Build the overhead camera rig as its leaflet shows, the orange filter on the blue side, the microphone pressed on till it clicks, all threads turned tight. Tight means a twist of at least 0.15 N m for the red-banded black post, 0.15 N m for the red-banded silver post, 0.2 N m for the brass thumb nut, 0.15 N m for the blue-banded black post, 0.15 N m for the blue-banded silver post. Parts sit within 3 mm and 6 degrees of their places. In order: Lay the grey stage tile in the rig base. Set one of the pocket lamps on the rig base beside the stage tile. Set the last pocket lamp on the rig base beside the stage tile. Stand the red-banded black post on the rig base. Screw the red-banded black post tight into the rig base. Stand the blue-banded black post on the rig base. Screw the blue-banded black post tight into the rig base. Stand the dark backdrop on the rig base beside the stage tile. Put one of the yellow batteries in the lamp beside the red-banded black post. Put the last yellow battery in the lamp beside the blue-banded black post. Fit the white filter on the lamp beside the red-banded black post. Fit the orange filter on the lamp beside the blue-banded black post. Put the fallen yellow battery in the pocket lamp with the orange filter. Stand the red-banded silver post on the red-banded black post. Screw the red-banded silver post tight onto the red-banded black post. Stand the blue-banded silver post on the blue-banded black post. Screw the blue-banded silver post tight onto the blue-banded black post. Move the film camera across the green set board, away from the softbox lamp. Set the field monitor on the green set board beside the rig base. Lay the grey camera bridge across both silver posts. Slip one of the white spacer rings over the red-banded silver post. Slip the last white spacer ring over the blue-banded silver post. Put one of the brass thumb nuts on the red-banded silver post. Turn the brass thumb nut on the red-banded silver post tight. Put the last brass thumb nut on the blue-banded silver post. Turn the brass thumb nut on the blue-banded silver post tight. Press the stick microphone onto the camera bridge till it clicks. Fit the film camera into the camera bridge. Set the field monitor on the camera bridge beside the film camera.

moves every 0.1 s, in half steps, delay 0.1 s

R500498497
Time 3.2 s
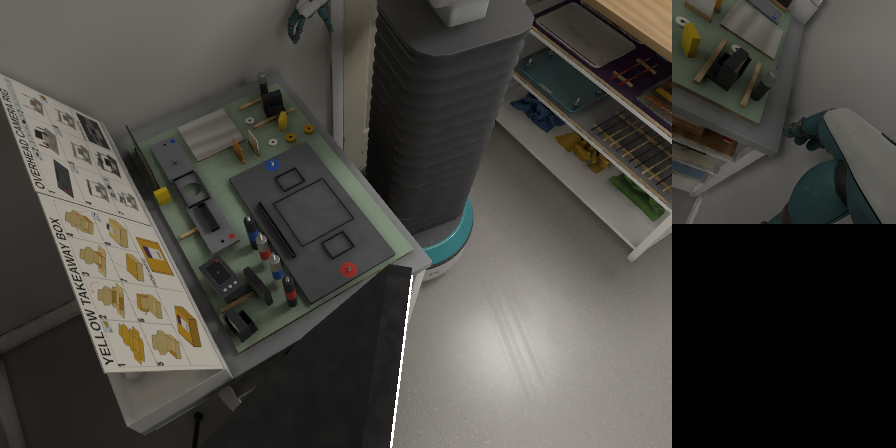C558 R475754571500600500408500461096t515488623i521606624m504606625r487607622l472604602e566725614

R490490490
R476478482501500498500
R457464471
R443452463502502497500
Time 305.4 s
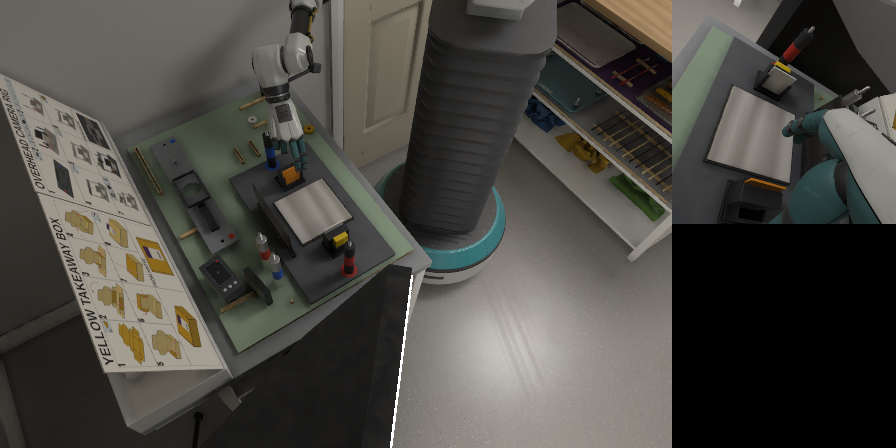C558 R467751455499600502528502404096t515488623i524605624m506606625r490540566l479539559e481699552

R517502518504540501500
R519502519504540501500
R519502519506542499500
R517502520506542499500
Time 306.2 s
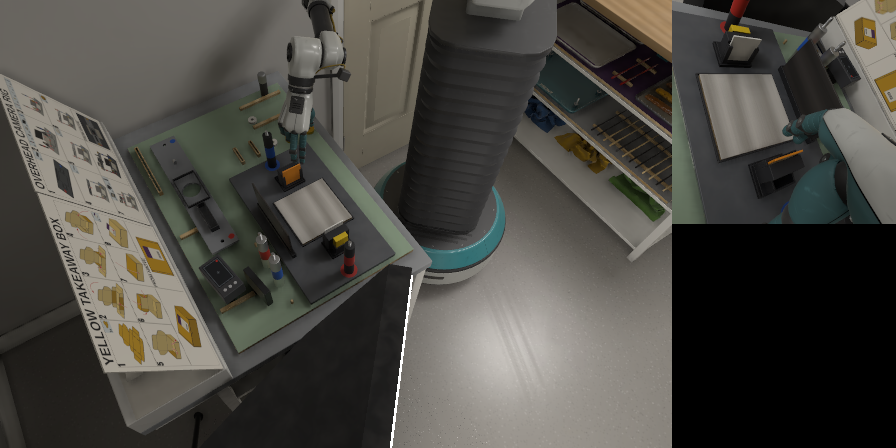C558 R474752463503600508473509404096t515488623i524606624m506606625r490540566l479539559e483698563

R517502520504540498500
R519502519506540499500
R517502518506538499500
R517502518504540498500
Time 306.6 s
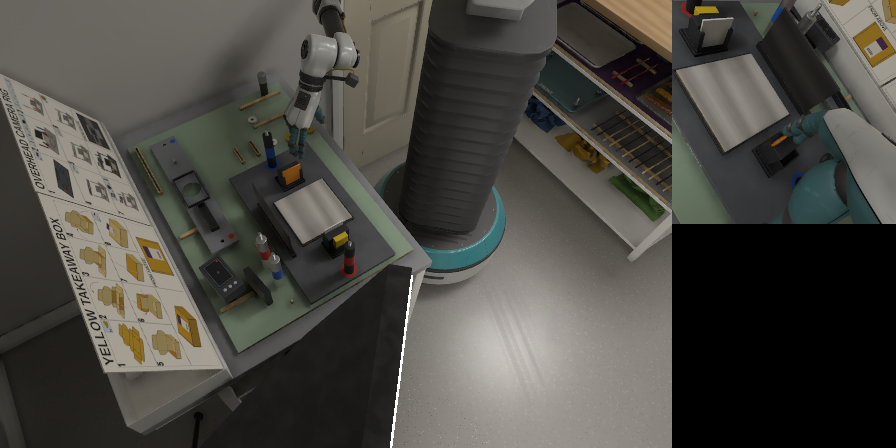C558 R477753467506599510448512416096t515488623i524606624m506606625r490540566l479539559e489705565

R517502518504540498500
R517502518504540495500
R519502519504540495500
R516502519504540495500
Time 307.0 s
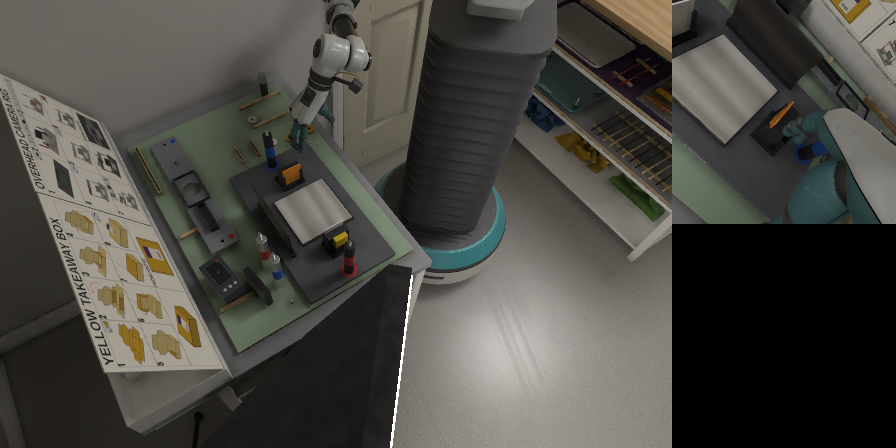C558 R480754471512599509427515434096t515488623i524606624m506606625r490540566l479539559e497714564

R517502520504540495500
R516502519505538496500
R519502519502538497500
R519502519502540497500
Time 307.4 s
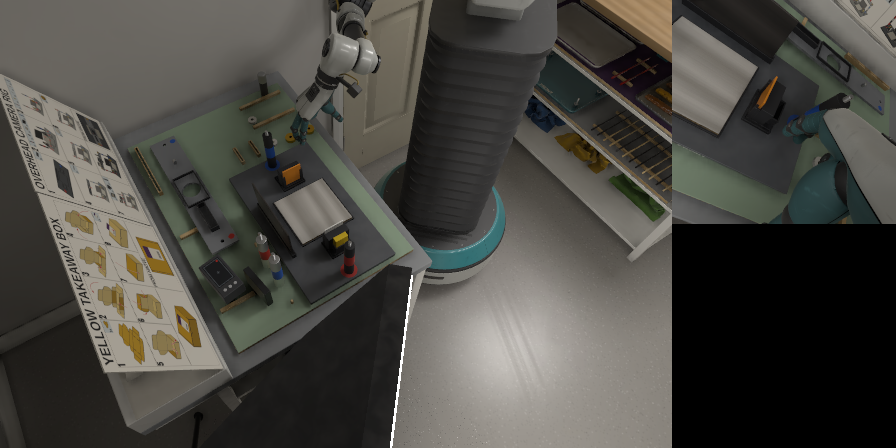C558 R483755476517598507412519457096t515488623i524606624m506606625r490540566l479539559e504721562

R517502520504540495500
R516502519504540495500
R516502519504538495500
R515502516502534497500
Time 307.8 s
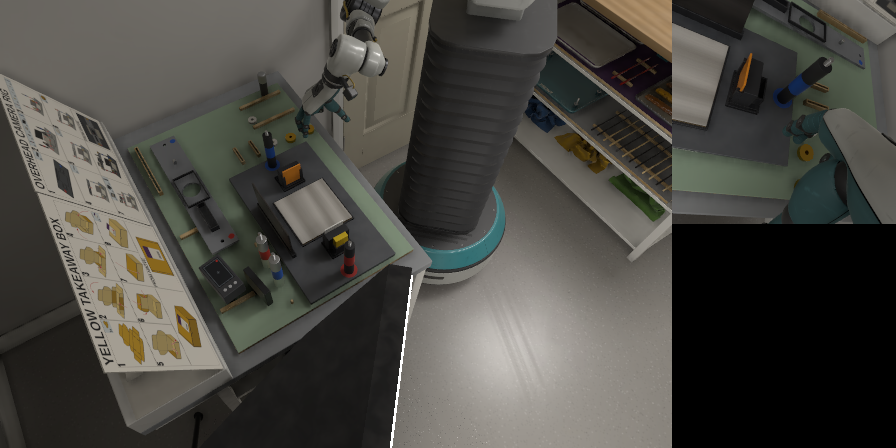C558 R486756480521598503404522483096t515488623i524606624m506606625r490540566l479539559e511726559

R513500512502528497500
R510500507501518498500
hold
hold
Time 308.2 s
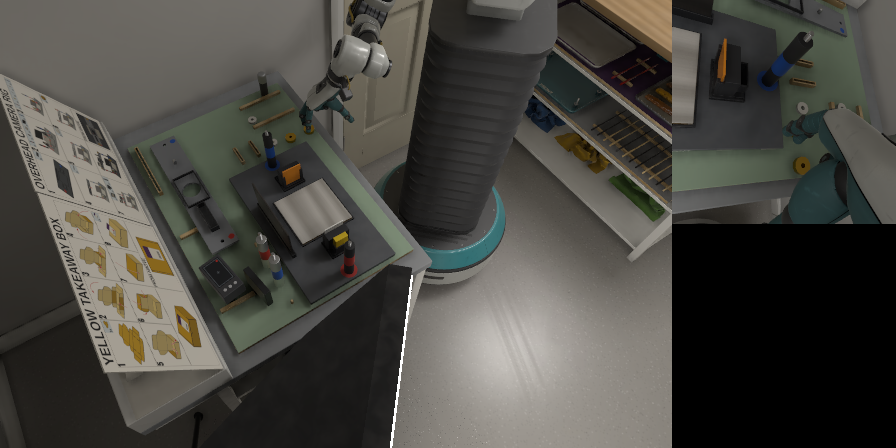C558 R488756482524597500403524500096t515488623i524606624m506606625r490540566l479539560e515728558

R503498500
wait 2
B501501505
B504502514
B507503524
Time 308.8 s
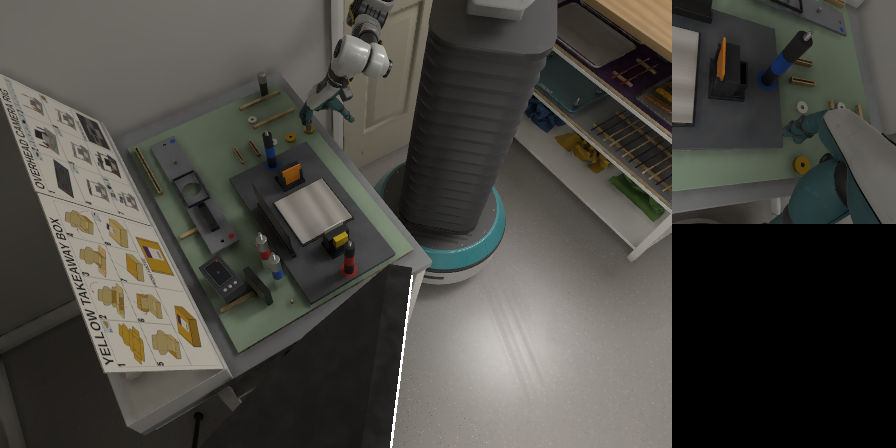C558 R489756482524597500403524499096t515488623i524606624m506606625r490540566l479539560e515728557

B510504534
B512505544
B515506553
B517508561
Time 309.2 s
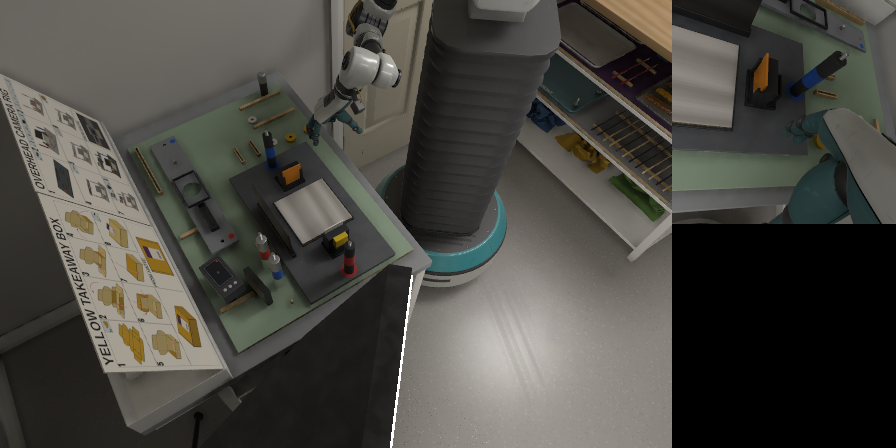C558 R495756469523597502403524491096t515488623i524606624m506606625r490540566l479539560e515728546

B519509567
B520510574
B521510579
B522511582
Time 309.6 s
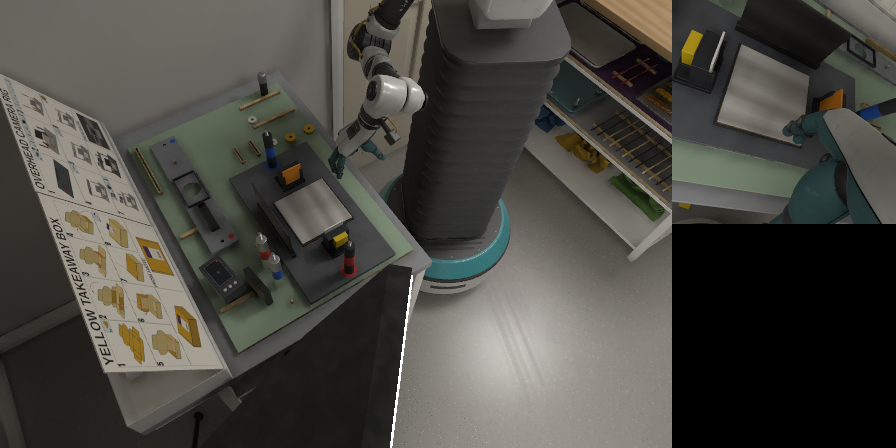C558 R511756443523597507407524473096t515488623i524606624m506606625r490540566l479539560e517728523

B523511584
B524512587
B523512586
B523512584
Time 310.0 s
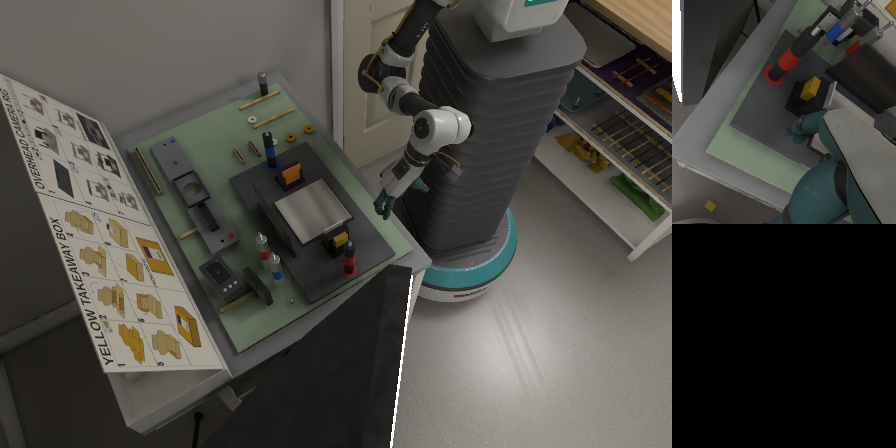C558 R539756415520597512416524451096t515488623i524606624m506606625r490540566l479539560e525728494

B522511582
B521510577
R502498501500502500500 B520510573
B518509567
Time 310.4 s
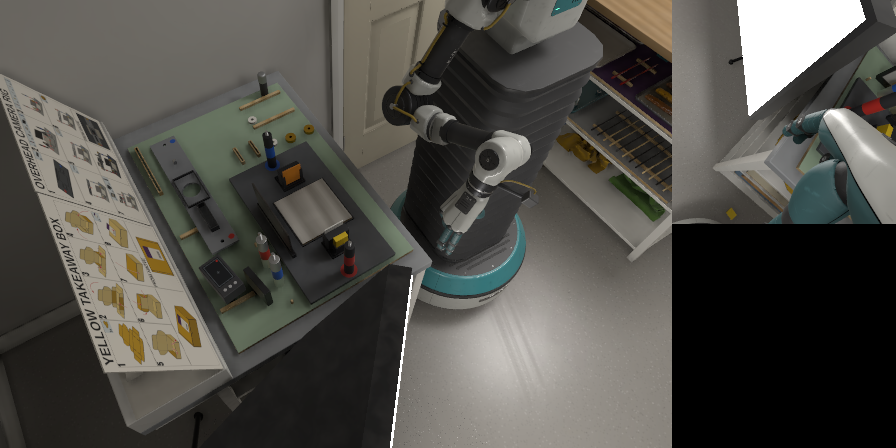C558 R572756395517597517429524433096t515488623i524606624m506606625r490540566l479539560e540728469

B516507559
B514506551
B512505543
B509504533
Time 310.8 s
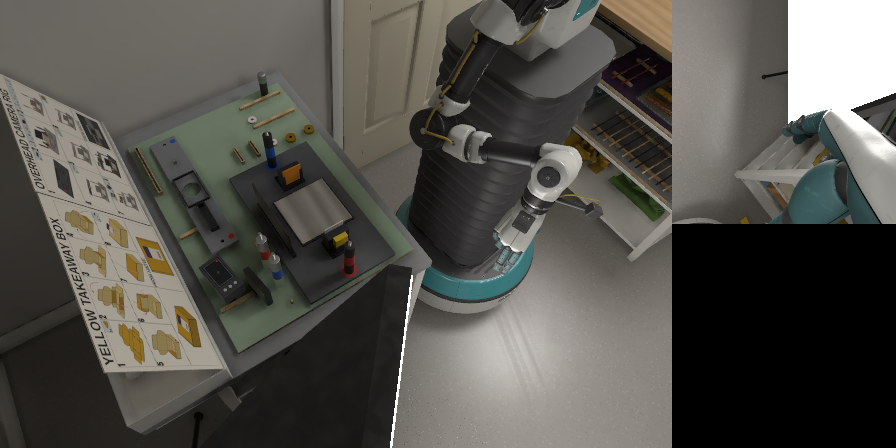C558 R598756386514597519441524422096t515488623i524606624m506606625r490540566l479539560e554729453

B506503523
B503502512
hold
hold
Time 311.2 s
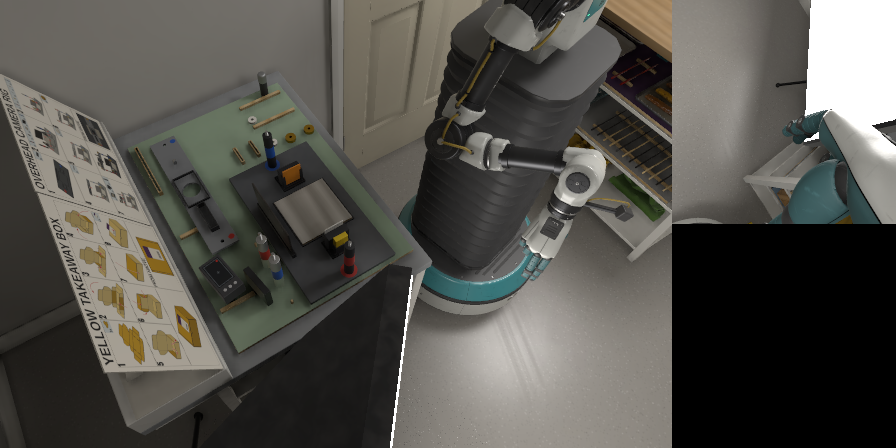C558 R610756383512597520447524418096t515488623i524606624m506606625r490540566l479539560e561728447

hold
hold
hold
hold
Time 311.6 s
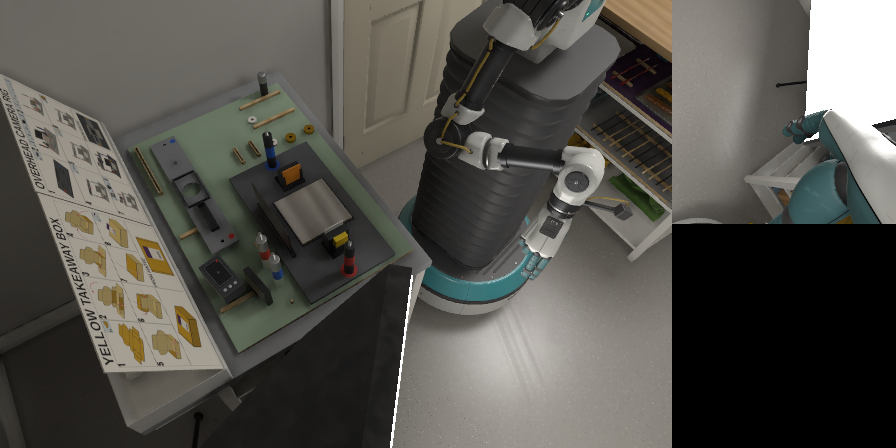C558 R609756384513597520447524418096t515488623i524606624m506606625r490540566l479539560e561728447

R501522506500508500500
R499548512501516498500
R494578518502526497500
R495592521502532497500
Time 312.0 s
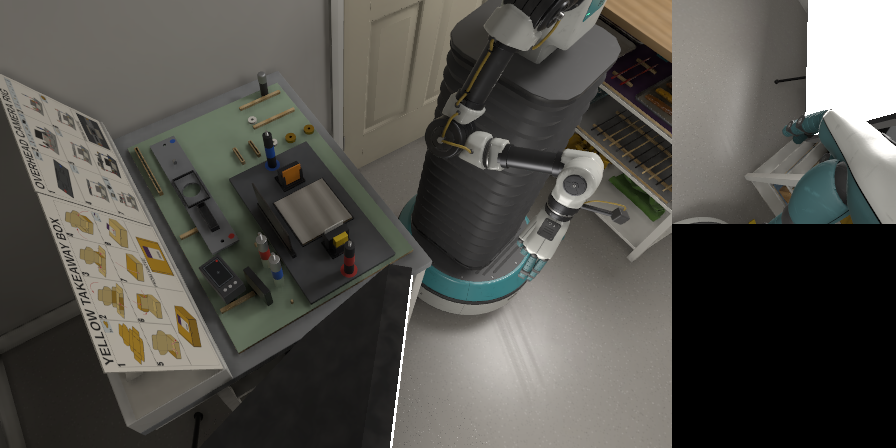C558 R609761384514597520443524421096t515488623i524606624m506606625r490540566l479539560e562730450

R492604524502536497500
R492608524501536496500
R492610524501536496500
R492610524502538497500
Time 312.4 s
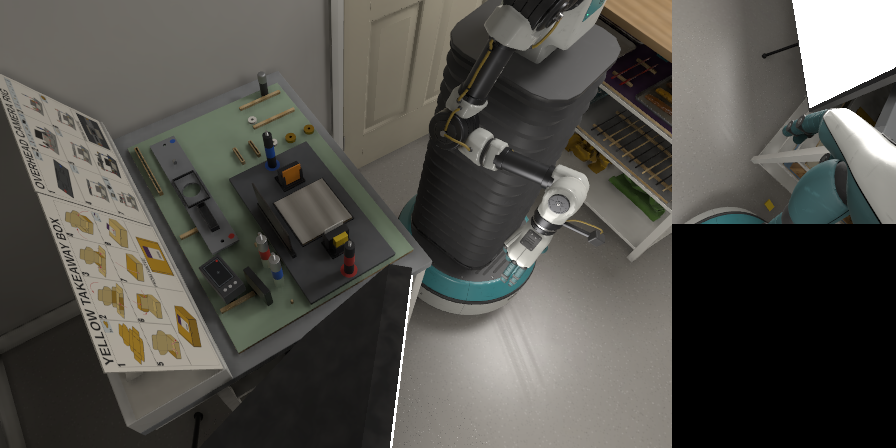C558 R608781389521596517428527437096t515488623i524606624m506606625r490540566l479539560e566733460

R492608524502538497500
R492608524502538497500
R494610525501536496500
R495608524500536497500
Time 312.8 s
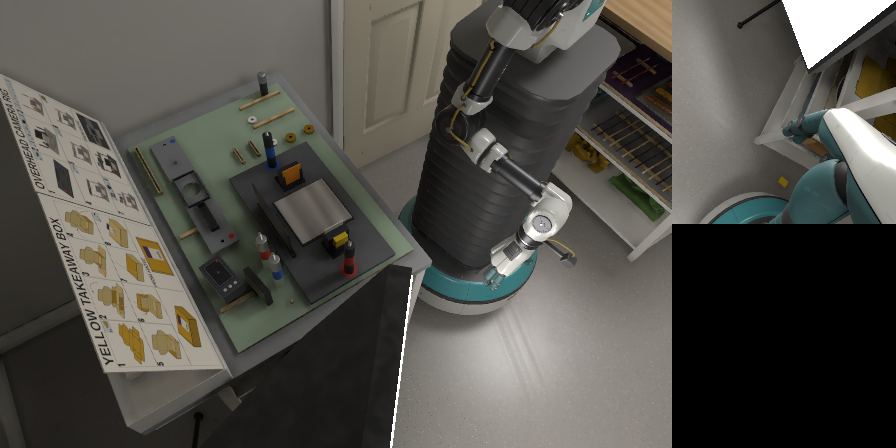C558 R606804393528595513414530458096t515488623i524606624m506606625r490540566l479539560e571735465

R493604522501536498500
R493600522502536497500
R493584520502530497500
R495566516501522498500
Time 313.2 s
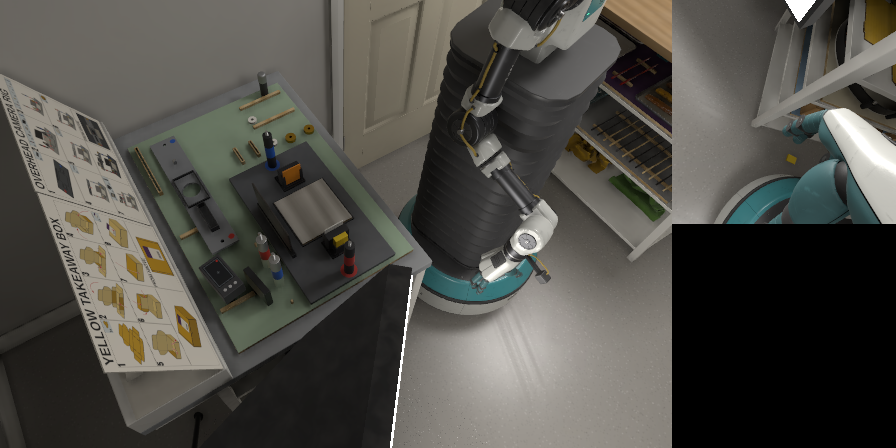C558 R605825398532594506408533481096t515488623i524606624m506606625r490540566l479539560e579737464

R498534509500512500500
hold
R500498500
R500498500500500500500
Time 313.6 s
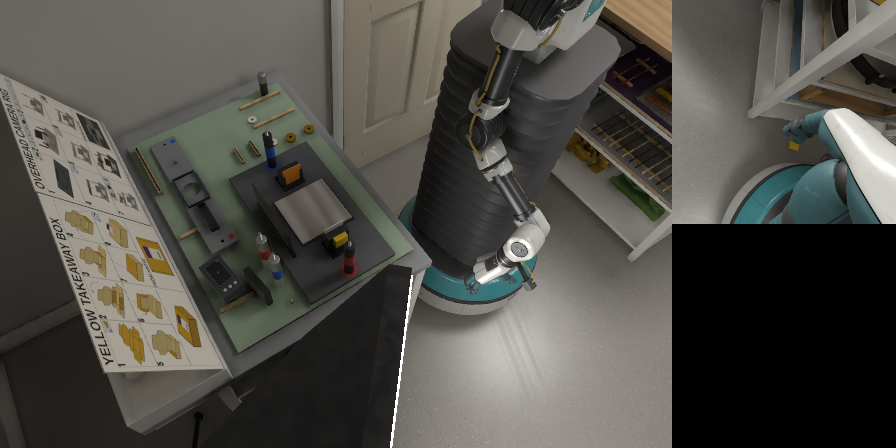C558 R604835400534594503406534491096t515488623i524606624m506606625r490540566l479539560e583737462

hold
hold
R502502501
R502510501e498512499
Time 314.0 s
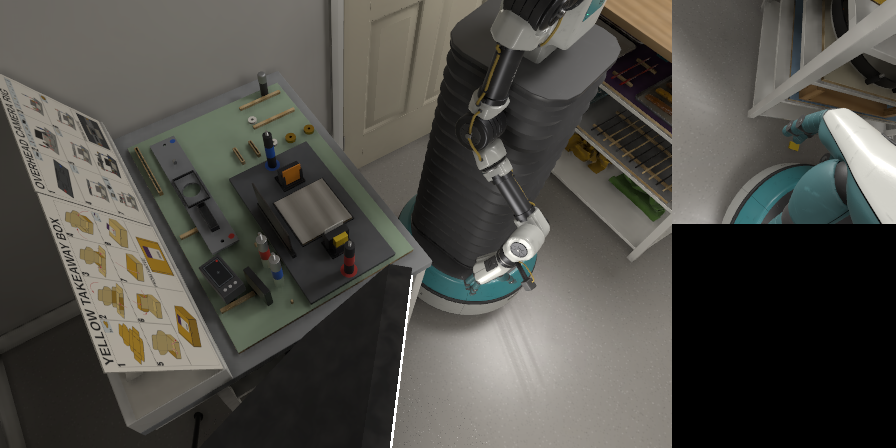C558 R604835400534594503406534491096t515488623i524606624m506606625r490540566l479539560e583737462

R502518501e497524500
R502526501e497534500
R500530500e497536500
R500536500e498540499
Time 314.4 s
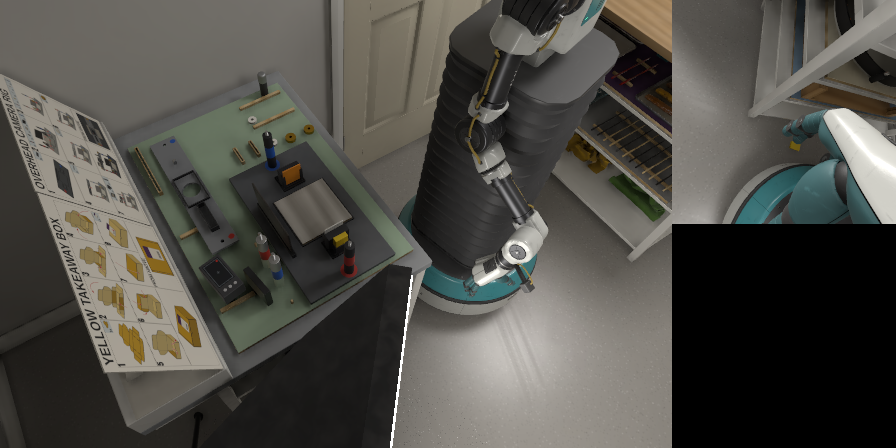C558 R604839400534594504406534491096t515488623i524606624m506606625r490540566l479539560e583741462

R500544500e500544497
R502550501e502546497
R502550501e504546495
R502546501e502546497
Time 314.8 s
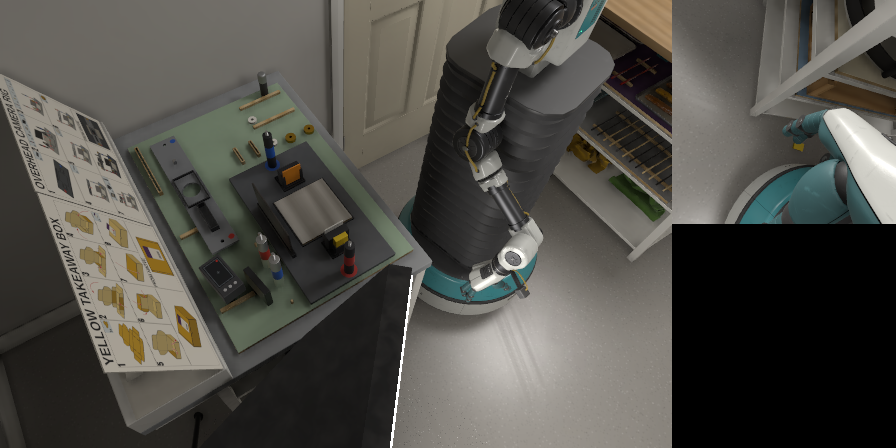C558 R604848400534594504406534491096t515488623i524606624m506606625r490540566l479539560e584749462

R500542503e498546499
R500540503e497546500
R499540502e497546500
R500540500e498546499
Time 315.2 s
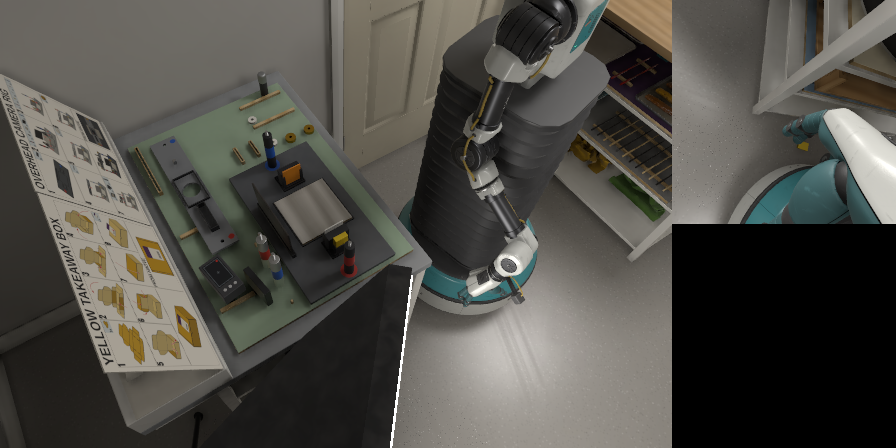C558 R604858400534594504406534491096t515488623i524606624m506606625r490540566l479539560e584758462

R500542500e500546497
R502540501e498544499
R500538500e498544499
R499536502e498544499
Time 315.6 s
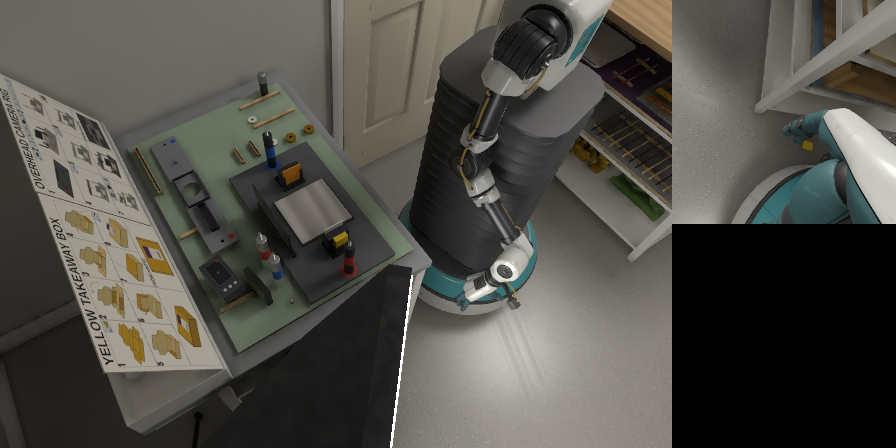C558 R604867400534594504406534491096t515488623i524606624m506606625r490540566l479539560e583767462

R499538502e498544499
R500540503502500501500e498544499
R502544501e500546497
R502544501e498548499
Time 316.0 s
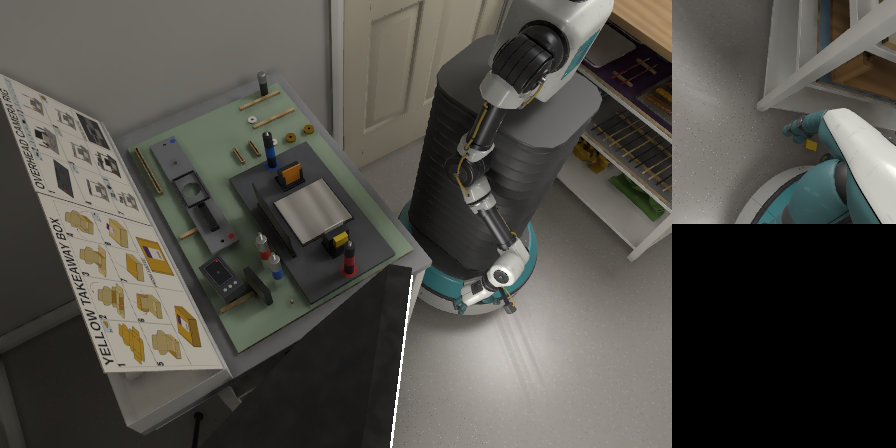C558 R603875400533594504406534491096t515488623i524606624m506606625r490540566l479539560e583776462

R500546500e498548499
R500542500e497546500
R500542500e497546500
R499544502e498546499
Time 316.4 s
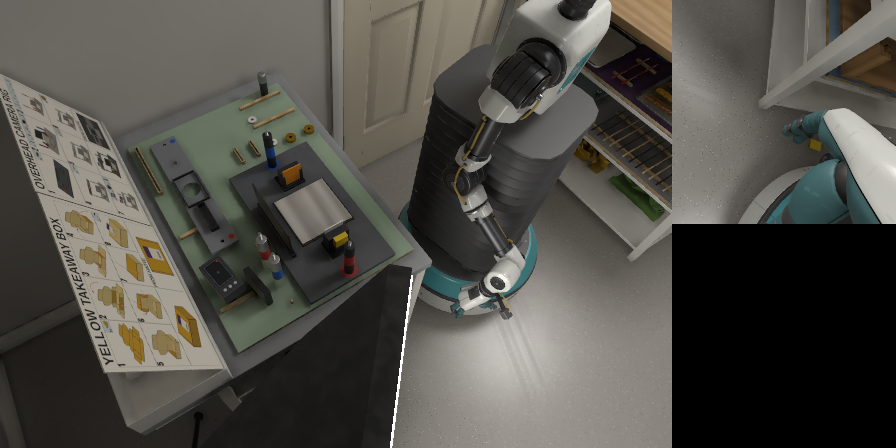C558 R603885400533594504406533491096t515488623i524606624m506606625r490540566l479539560e583786461

R499544502e498546499
R502540501e497546500
R502542501e498548499
R500542503e497548500
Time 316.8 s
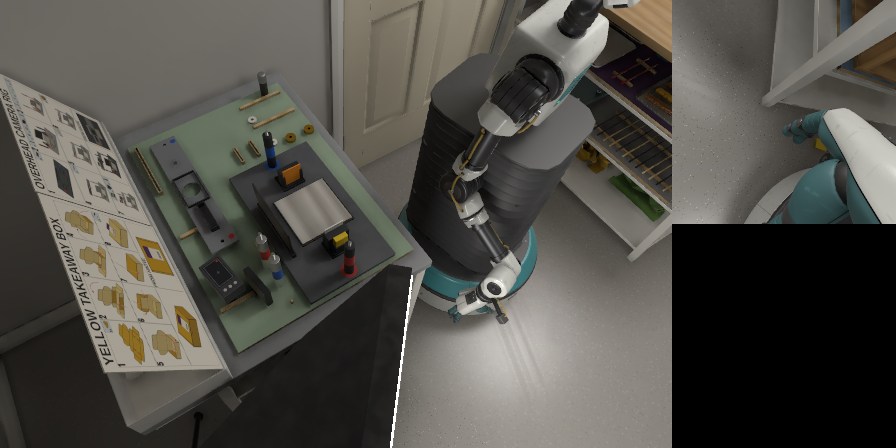C558 R603894400533594504406533491096t515488623i524606624m506606625r490540566l479539560e582795462

R499546502e498548499
R499542502e496548499
R500542500e497548498
R500542500e498548499
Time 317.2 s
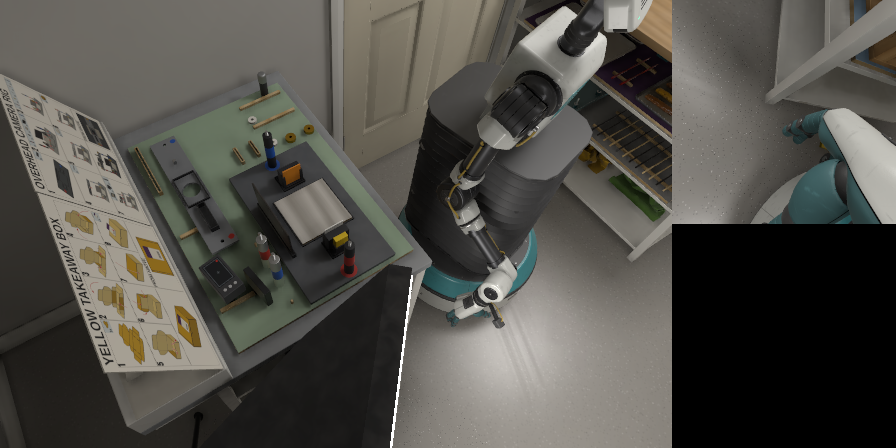C558 R603903401533594504406533491096t515488623i524606624m506606625r490540566l479539560e582805462

R502544501e498548499
R500542503e497548500
R499540502e496548499
R500542500e496548499
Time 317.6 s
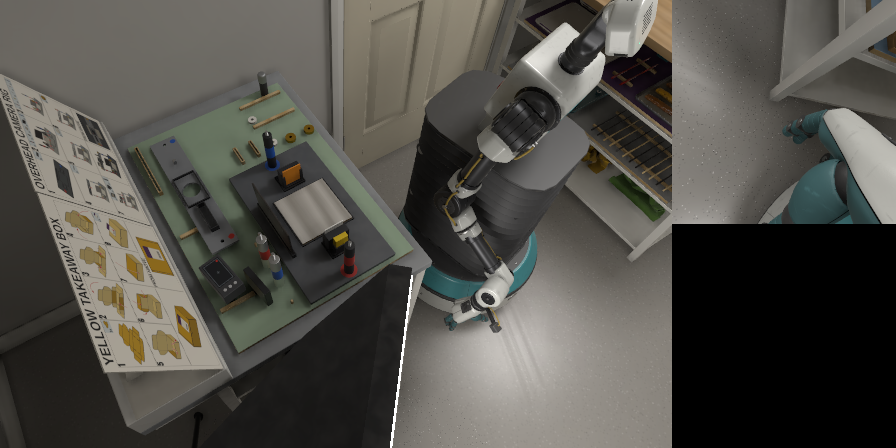C558 R603912401533594504406533491096t515488623i524606624m506606625r490540566l479539560e581814462

R500542500e497548498
R500542500e496548499
R500540500e496548499
R502542501e496548499
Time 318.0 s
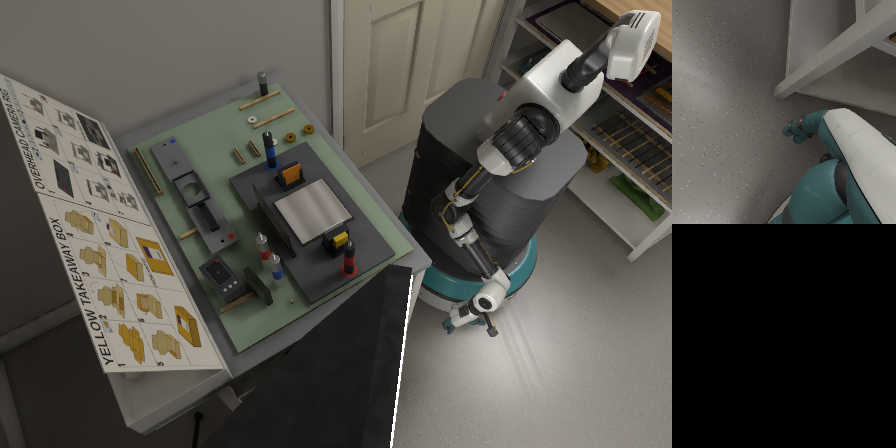C558 R603921400533594504406533491096t515488623i524606624m506606625r490540566l479539560e580824462

R502540501e496548499
R500536500e493546500
R501532498e490546500
R501526498498500499500e487542500
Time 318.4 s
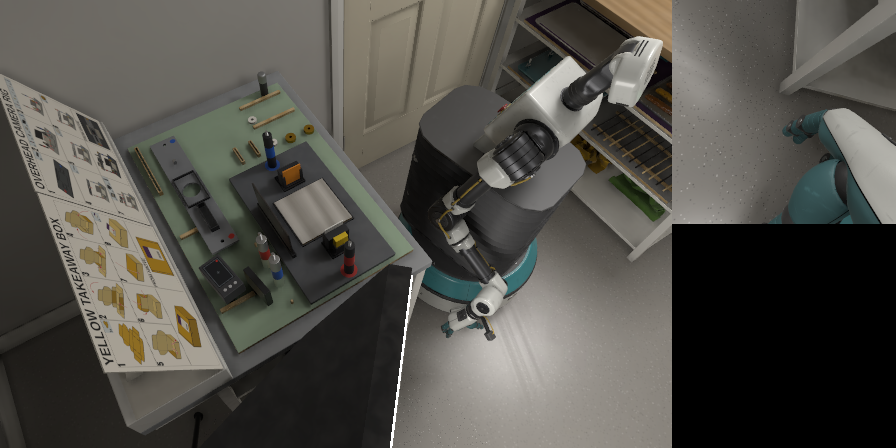C558 R603930400533594504406533491096t515488623i524606624m506606625r490540566l479539560e579833462

R503520500e492532501
R501512498e496520499
R502504497
hold
